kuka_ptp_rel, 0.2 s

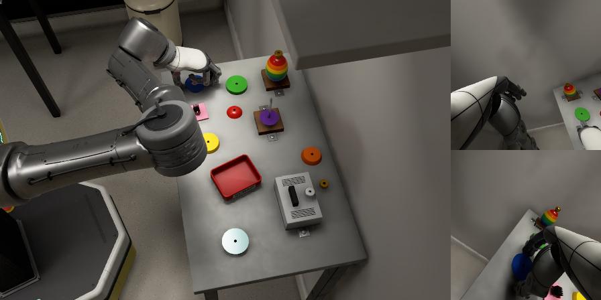R joints 97 47 -95 124 57 -85 120, 615 -71 17, 1 0 -100, 95 -30 1, 63, tips 12 11 134, 26 90 136, 7 91 135, -11 44 71. L joints 107 40 -62 93 77 -97 74, 675 5 312, 0 0 -100, -100 0 0, 104, tips 9 10 133, 25 -112 135, 7 -113 135, -11 -113 131. Torso joints 565. Base. Camera 338 -782 969, 23 45 -87, 88 -47 -1

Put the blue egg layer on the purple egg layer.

R: PTP_REL {A1 -0.04, A2 -0.07, A3 -0.01, A4 -0.14, A5 -0.02, A6 0.06, A7 -0.05}
R: GRIP(57.6)
R: SET_thumb({thumb_x 0.5, thumb_y 4.5, thumb_z 0.0})
R: SET_index({index_x 0.0, index_y -3.7, index_z 0.0})
R: SET_middle({middle_x 0.0, middle_y -3.7, middle_z 0.0})
L: PTP_REL {A1 0.00, A2 -0.02, A3 -0.01, A4 -0.05, A5 -0.01, A6 0.01, A7 -0.03}
